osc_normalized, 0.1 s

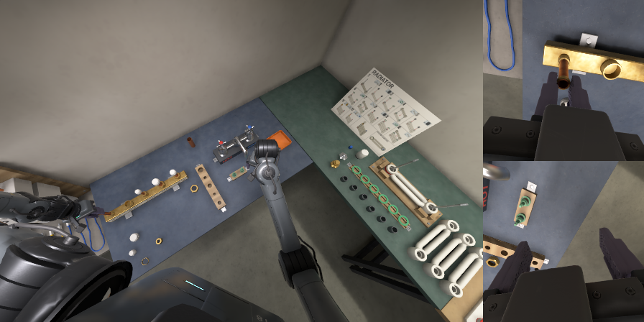R 462 33 231, 0 0 -100, 0 -100 0, 94. L 17 653 143, 0 0 -100, 81 -58 0, 18. Base. Head 22 69. Camera 212 21 944, 34 14 -93, 37 -93 0

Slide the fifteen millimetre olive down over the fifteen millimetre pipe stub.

[0.000, 0.000, 0.000, 0.000, 0.000, 0.000, -1.00, 0.000, 0.000, -0.052, 0.000, 0.000, 0.000, 1.00, 0.000, 0.000, 0.000, 0.000, 0.000]
